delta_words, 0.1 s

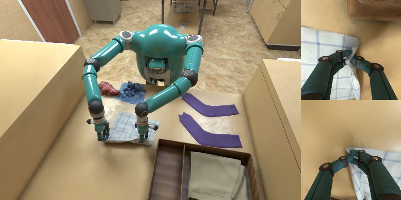R -310 836 417, -4 97 -23, 21 24 95, 0, tips 0 -3 142, 12 5 145, -12 5 146. L -80 847 406, -4 98 -21, -21 -21 -95, 0, tips 0 5 142, 12 -6 144, -12 -6 144. Base. Camera 878, -4 77 64, 100 5 0

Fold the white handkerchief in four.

R left 3 down 10 near 11 tipnear 1t500515492i500486494m500485492 L right 0t500486492i500511495m500513494
